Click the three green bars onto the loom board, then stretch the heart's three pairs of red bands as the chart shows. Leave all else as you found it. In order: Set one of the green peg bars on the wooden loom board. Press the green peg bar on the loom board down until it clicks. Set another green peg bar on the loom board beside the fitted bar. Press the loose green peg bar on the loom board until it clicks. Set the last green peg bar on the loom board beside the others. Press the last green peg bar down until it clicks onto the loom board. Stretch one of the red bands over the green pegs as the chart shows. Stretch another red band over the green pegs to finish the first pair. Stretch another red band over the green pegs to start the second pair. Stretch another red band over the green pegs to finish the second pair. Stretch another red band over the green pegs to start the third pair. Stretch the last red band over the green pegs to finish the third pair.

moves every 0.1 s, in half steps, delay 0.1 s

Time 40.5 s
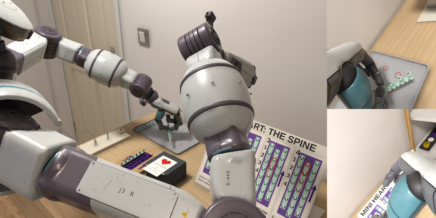C526 R547596491495562578593530481046t520513652i521603653m509554593e526614356 L497694590500600501400500492000t524455633i528433636m509445580e370589606

L449498432497534501500
L449498434499536502500
L449502432499536502500
L449504434497536501500e470510500
L449504432497536501500e466516501
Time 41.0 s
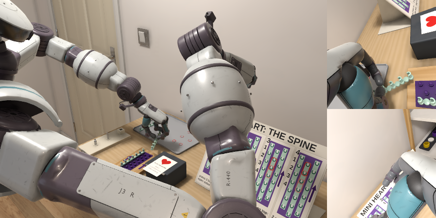C526 R546596491495562578593530481046t520513652i521603653m509554593e526615356 L483694572500600501403500525000t524455633i528433636m509445580e361586606

L449504432497534501500e475510500
L449506432497534501500e485504499
L451506434497536501500e487504500
L451506434499534502500e487506500
L456504443499530502500e492506499
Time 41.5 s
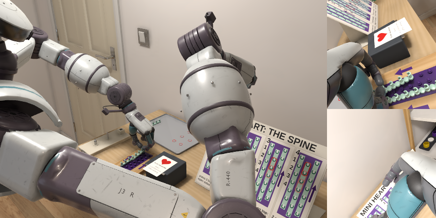C526 R547596491495562578593530481046t520513652i521603653m509554593e526615356 L469695554500600501416499555000t524455633i528433636m509445580e355589606

L467504455497524501500e496504501
L478506471497516501500
L491502489
hold
hold
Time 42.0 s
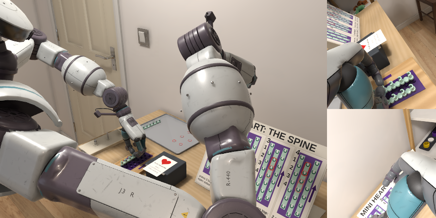C526 R547596491495562578593530481046t520513652i521603653m509554593e526614356 L462696545500600501426499567000t524455633i528433636m509445580e353590606

L501506498500496500500
L501512498500494500500
L500518500500496500500
L500518500500498500500
L500516500
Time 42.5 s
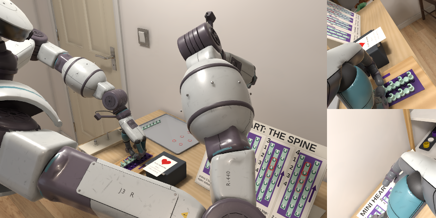C526 R546596491495562578593530481046t520513652i521603653m509554593e526614356 L462699545499600500424499565000t524455633i528433636m509445580e354590606

L500512500
hold
L500504500
hold
hold
L501502498t501497499i500503499
